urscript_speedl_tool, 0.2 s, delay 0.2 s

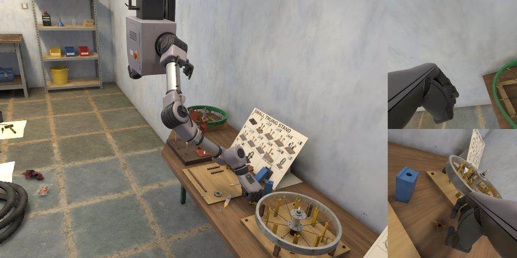R 304 836 1061, 0 100 1, 73 0 -69, 7, tips 16 30 109, 22 62 110, 5 43 75, -11 40 66, -27 38 59. L -4 588 2139, 0 100 0, -67 0 -75, 0, tips 21 -44 81, 20 -47 125, 5 -44 74, -11 -40 66, -27 -38 60. Base. Camera 871, 3 42 90, 100 -6 0

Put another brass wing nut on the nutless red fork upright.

speedl(in_tool([-0.002, -0.002, 0.054, 0.00, 0.00, 0.04]), a=5) # right
rq_move(236) # right
set_thumb([0.000, 0.000, 0.000]) # right
set_index([0.000, 0.000, 0.000]) # right
set_middle([0.000, 0.000, 0.000]) # right
set_ring([0.000, 0.000, 0.000]) # right
set_little([0.000, 0.000, 0.000]) # right
speedl(in_tool([0.000, 0.000, 0.000, 0.00, 0.00, 0.00]), a=5) # left
rq_move(255) # left
set_thumb([0.000, 0.000, 0.000]) # left
set_index([0.000, 0.000, 0.000]) # left
set_middle([0.000, 0.000, 0.000]) # left
set_ring([0.000, 0.000, 0.000]) # left
set_little([0.000, 0.000, 0.000]) # left
set_base([0.000, 0.000, 0.00])
